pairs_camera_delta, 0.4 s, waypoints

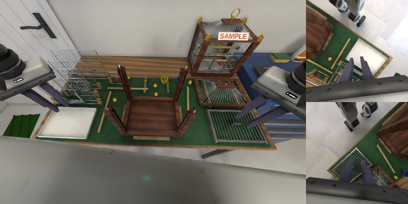R 306 56 365, 0 55 84, -61 -67 43, 28. L -341 13 408, 1 54 84, -77 54 -34, 24. Base. Head 7 57. Camera 1350, 0 -54 -84

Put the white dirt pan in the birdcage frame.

R: position x=+63 y=+14 z=+80 rotation rx=-0.1 ry=+13.3 rz=+20.4 | L: position x=-44 y=+64 z=+34 rotation rx=+0.0 ry=-13.8 rz=-20.7 | base forward=+0 left=+0 turn_left=+0.0 | head pan=-0.1 tilt=+0.0
